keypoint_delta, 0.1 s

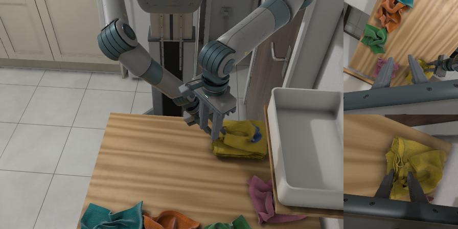R 182 1124 928, 57 82 -3, 82 -57 -5, 36. L 101 779 655, 0 100 1, -57 -1 82, 40. Base. Camera 1184, -1 74 68, 100 1 0

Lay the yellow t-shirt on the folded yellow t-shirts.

R495487499474510503487515502 L500500500 B500500500
